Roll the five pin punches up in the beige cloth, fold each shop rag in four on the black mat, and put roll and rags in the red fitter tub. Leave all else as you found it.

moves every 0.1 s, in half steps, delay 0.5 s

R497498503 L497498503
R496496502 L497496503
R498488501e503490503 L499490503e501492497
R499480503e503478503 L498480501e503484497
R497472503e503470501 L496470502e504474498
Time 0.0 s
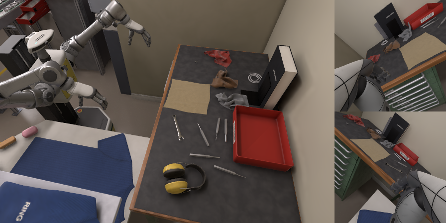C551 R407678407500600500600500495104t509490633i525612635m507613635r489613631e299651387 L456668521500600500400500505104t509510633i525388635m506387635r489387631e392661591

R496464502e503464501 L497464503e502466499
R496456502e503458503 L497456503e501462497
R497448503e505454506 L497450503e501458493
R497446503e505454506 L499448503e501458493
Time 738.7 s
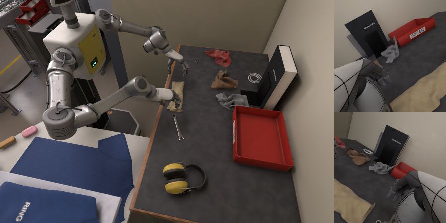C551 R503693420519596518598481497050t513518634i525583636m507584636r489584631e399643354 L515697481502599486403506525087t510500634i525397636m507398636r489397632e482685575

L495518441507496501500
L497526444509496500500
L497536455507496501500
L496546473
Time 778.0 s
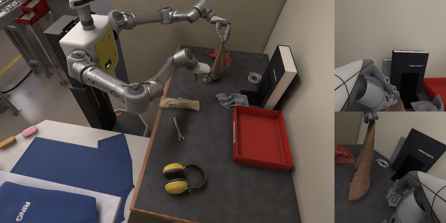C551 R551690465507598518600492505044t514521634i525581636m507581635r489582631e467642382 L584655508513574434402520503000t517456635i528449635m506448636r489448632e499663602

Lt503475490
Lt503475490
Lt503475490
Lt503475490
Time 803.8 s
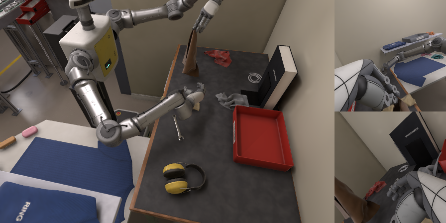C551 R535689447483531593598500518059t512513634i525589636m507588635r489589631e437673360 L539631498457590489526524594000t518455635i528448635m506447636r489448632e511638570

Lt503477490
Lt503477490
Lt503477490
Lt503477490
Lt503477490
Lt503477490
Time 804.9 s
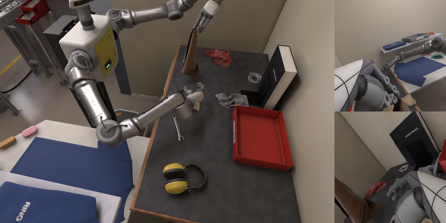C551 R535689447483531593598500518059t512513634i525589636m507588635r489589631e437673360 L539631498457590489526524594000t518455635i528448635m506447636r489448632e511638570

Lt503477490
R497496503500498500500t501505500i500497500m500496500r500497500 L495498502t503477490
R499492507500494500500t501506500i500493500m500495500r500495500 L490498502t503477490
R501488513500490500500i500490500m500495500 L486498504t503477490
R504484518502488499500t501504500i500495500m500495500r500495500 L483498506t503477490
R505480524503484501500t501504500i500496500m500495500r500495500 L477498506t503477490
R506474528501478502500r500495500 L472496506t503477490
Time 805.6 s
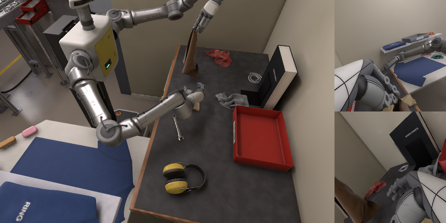C551 R535689447482531593598500518059t512513634i525589636m507588635r489589631e437673361 L539631498457590489526524594000t518455635i528448635m506447636r489448632e511638570

R507472530500476500500t500501500i500498500m500499500 L469494505t503477490
R508470532500476500500t500505499i499496499m500498499 L469496505t503477490
R507470530502476499500t500501500i500500499m499500500 L469496505t503477490
R505472531502478499500t500501500i500501500 L468494506t503477490
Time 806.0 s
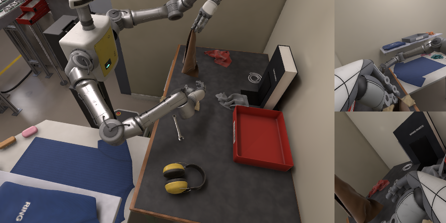C551 R535686450473530592596500528044t514520634i525580636m507581635r489582631e442675364 L536631498457590489526524594000t518455635i528448635m506447636r489448632e511640573

R503472531501478502500e551482545 L467494504t503477490
R502472534501476502500 L469496503t503477490
R502472532500476500500m501500500 L469496505t503477490
R500472533502476499500 L469496505t503477490
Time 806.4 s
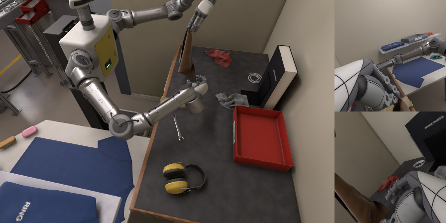C551 R537681456459529586590501543038t514523634i525577635m507578635r489579631e453674372 L531630499457590489526523594000t518455635i528448635m506447636r489448632e510642577

R496470535502476499500 L469496505t503477490
R492472536500476500500 L469496503t503477490e497500512
R489470538500478500500 L469494503t503477490
R484468542501478502500 L469494503t503477490
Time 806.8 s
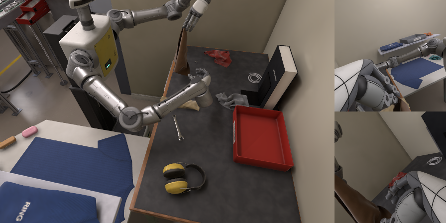C551 R537675462444528578581501558040t514523634i525579636m506579635r489579631e463671382 L524629500457590489526524594000t518455635i528448635m506447636r489448632e509643581

R482468543501476502500 L469496503t503477490
R480472542500476500500 L469496505t503477490
R476472544500478500500 L469494505t503477490
R473472543500478500500 L469494503t503477490
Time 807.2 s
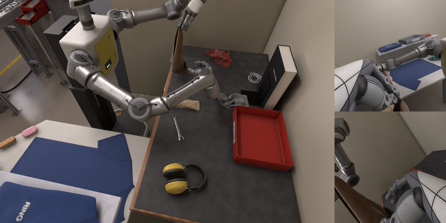C551 R536669469431527567570500572040t514523634i525579636m507579635r489579631e471667392 L518629501457590489526524594000t518455635i528448635m506447636r489448632e508643584

R473472541500478500500e522474549 L468496502t503477490
R473470543500478500500e521470552 L468496502t503477490
R478474539501480502500 L470496503t503477490
R478478534501484502500 L475496503t503477490
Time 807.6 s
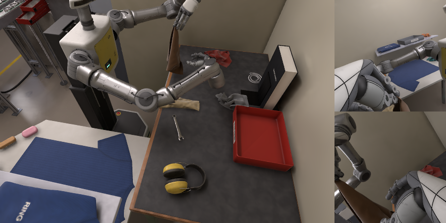C551 R532663478420527554556500583040t514523634i525579636m507579635r489579631e477663402 L512628502457590489526524594000t518455635i528448635m506447636r489448632e507644587

R481482526500488500500 L480496500t503477490
R485486516502490499500 L484496499t503477490
R491490509502494499500 L488498499t503477490
Lt503477490
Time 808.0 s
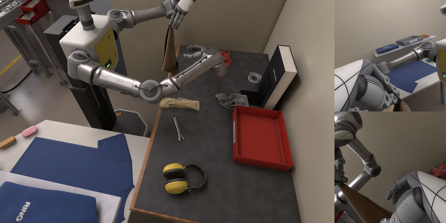C551 R527657487412526540542500591040t514523634i525579636m507579635r489579631e482658412 L506628502457590489526524594000t518455635i528448635m506447636r489448632e506644590

R496498500 Lt503477490
L497498497t503477490
Lt503477490
Lt503477490
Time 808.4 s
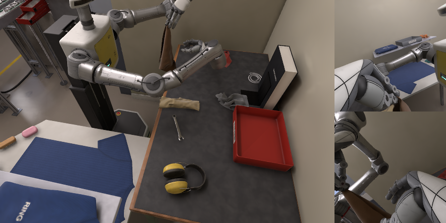C551 R524654492409525533534500594040t514523634i525579636m507579635r489579631e483656417 L502627503457590489526524594000t518455635i528448635m506447636r489448632e505645591

R495498498 Lt503477490
R493498494 L496498495t503477490
Lt503477490
Lt503477490
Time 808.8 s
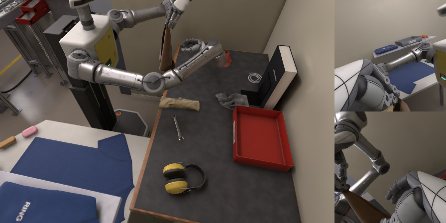C551 R524654492409526532533500594040t514523634i525579636m507579635r489579631e483656417 L502627503457590489526524594000t518455635i528448635m506447636r489448632e505645591

Lt503477490
L497498499t503477490
Lt503477490
Lt503477490
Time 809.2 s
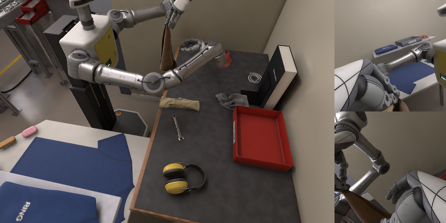C551 R524654492409526532533500594040t514523634i525579636m507579635r489579631e483656416 L502627503457590489526524594000t518455635i528448635m506447636r489448632e505645591

Lt503477490
Lt503477490
Lt503477490
Lt503477490
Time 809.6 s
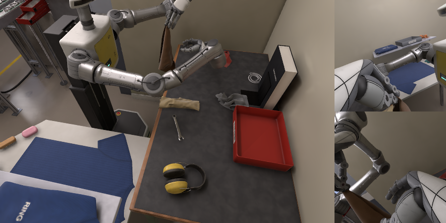C551 R524654492409526532533500594040t514523634i525579636m507579635r489579631e483656416 L502627503457590489526524594000t518455635i528448635m506447636r489448632e506645591

Lt503477490
Lt503477490
Lt503477490
Lt503477490
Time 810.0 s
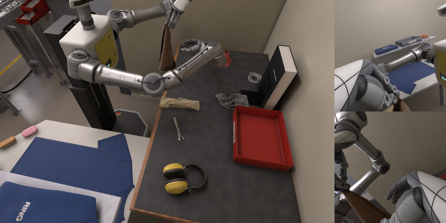C551 R524654492409526532533500594040t514523634i525579636m507579635r489579631e483656416 L502627503457590489526524594000t518455635i528448635m506447636r489448632e506645591

Lt503477490
Lt503477490
Lt503477490
Lt503477490
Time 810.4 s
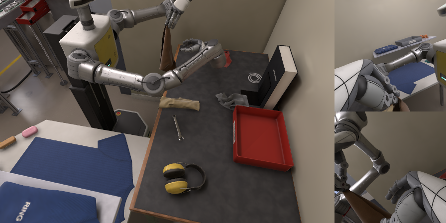C551 R524654492409526532533500594040t514523634i525579636m507579635r489579631e483656416 L502627503457590489526524594000t518455635i528448635m506447636r489448632e506645591

Lt503477490
Lt503477490
Lt503477490
Lt503477490
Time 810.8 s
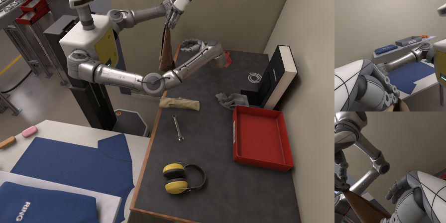C551 R524654492409526532533500594040t514523634i525579636m507579635r489579631e483656416 L502627503457590489526524594000t518455635i528448635m506447636r489448632e506645591

Lt503477490
Lt503477490
Lt503477490
Lt503477490
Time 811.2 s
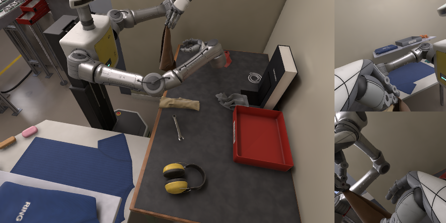C551 R524654492409526532533500594040t514523634i525579636m507579635r489579631e483656416 L502627503457590489526524594000t518455635i528448635m506447636r489448632e506645591

Lt503477490
Lt503477490
Lt503477490
Lt503477490
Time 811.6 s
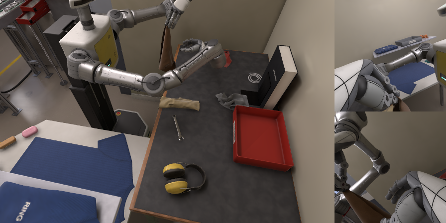C551 R524654492409526532533500594040t514523634i525579636m507579635r489579631e483656416 L502627503457590489526524594000t518455635i528448635m506447636r489448632e506645591

Lt503477490
Lt503477490
Lt503477490
Lt503477490
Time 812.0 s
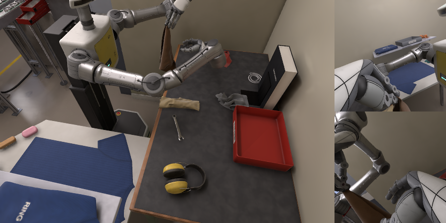C551 R524654492409526532533500594040t514523634i525579636m507579635r489579631e483656416 L502627503457590489526524594000t518455635i528448635m506447636r489448632e506645591

Lt503477490
Lt503477490
Lt503477490
Lt503477490
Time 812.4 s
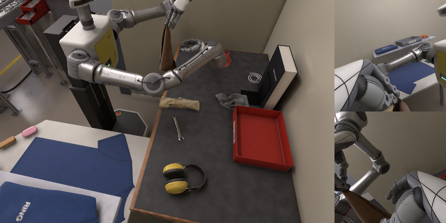C551 R524654492409526532533500594040t514523634i525579636m507579635r489579631e483656416 L502627503457590489526524594000t518455635i528448635m506447636r489448632e506645591

Lt503477490
Lt503477490
Lt503477490
Lt503477490
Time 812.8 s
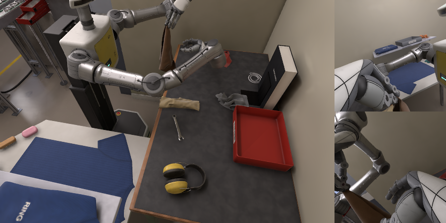C551 R524654492409526532533500594040t514523634i525579636m507579635r489579631e483656416 L502627503457590489526524594000t518455635i528448635m506447636r489448632e506645591

Lt503477490
Lt503477490
Lt503477490
Lt503477490
Lt503477490
Lt503477490
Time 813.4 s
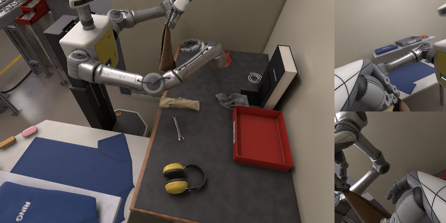C551 R524654492409526532533500594040t514523634i525579636m507579635r489579631e483656416 L502627503457590489526524594000t518455635i528448635m506447636r489448632e506645591

Lt503477490
Lt503477490
Lt503477490
Lt503477490
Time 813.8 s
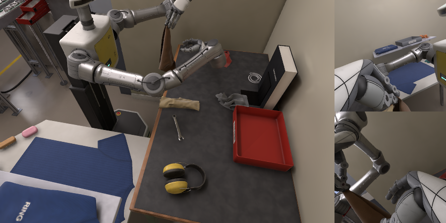C551 R524654492409526532533500594040t514523634i525579636m507579635r489579631e483656416 L502627503457590489526524594000t518455635i528448635m506447636r489448632e506645591

Lt503477490
Lt503477490
L495498498498500496500t503477490
L495498498498500490500t503477490
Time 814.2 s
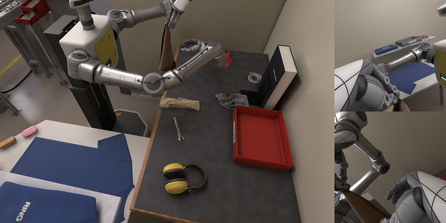C551 R524654492409526532533500594040t514523634i525579636m507579635r489579631e483656416 L502627503457590489526524594000t518455635i528448635m506447636r489448632e506645591

L495498498496500486500t503477490
L495496498497498484500t503477490
L494496501495498480500t503477490
L492496502494498477500t503477490
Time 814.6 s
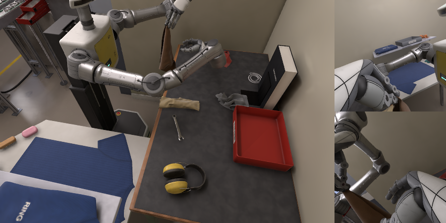C551 R524654492409526532533500594040t514523634i525579636m507579635r489579631e483656416 L502627503458590489526524594000t518455635i528448635m506447636r489448632e505645591

L491498500493498475500t503477490
L493498499495498474500t503477490
L493498499495498476500t503477490
L493498499494498477500t503477490
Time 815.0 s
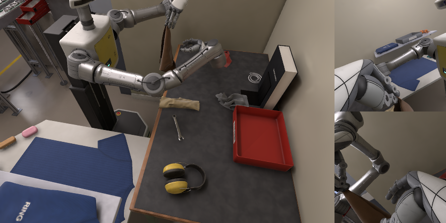C551 R524654492409526532533500594040t514523634i525579636m507579635r489579631e483656416 L502627503469594486528523593000t518455634i528448635m506447636r489448632e505644593

L493498499494498477500t503477490
L491498500494498477500t503477490
L491498500495498474500t503477490
L493498499495498474500t503477490
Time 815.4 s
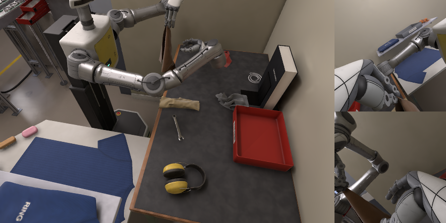C551 R524654492409526532533500594040t514523634i525579636m507579635r489579631e483656416 L502627503487597481531522593000t518454634i528448635m506447636r489448632e503643596

L493498499494498477500t503477490
L493500499494498477500t503477490
L493500499493498475500t503477490
L493500499495498474500t503477490
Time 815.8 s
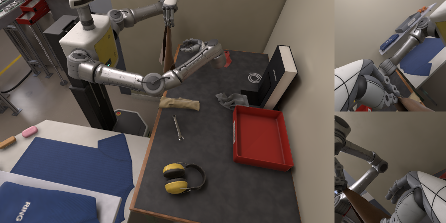C551 R524654492409526532533500594040t514523634i525579636m507579635r489579631e483656416 L502627503506597476533521592000t518454634i528448635m506447636r489448632e502642599

L491500500495498476500t503477490
L493500499494498477500t503477490
L493500499494498477500t503477490
L493500499494498477500t503477490
